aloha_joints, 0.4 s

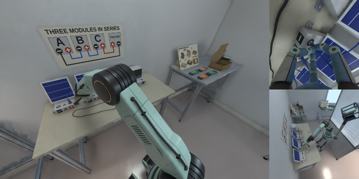R joints -8 31 85 -59 21 73, 704 33 932, 68 -19 -71, 68 -18 71, 0, tips 0 -3 140, 10 3 143, -10 2 144. Torso joints 183. Base. Camera 37 149 1444, 54 -55 -63, -71 -70 0
[-0.147, 0.539, 1.480, -1.031, 0.363, 1.279, 0.00, 0.000, -0.003, 0.140, 0.010, 0.003, 0.143, -0.010, 0.002, 0.144, 0.183, 0.000, 0.000, 0.000]

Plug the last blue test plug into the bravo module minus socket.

[-0.147, 0.566, 1.487, -1.096, 0.350, 1.349, 0.16, 0.000, 0.013, 0.129, -0.019, -0.011, 0.118, 0.020, -0.012, 0.118, 0.183, 0.000, 0.000, 0.000]
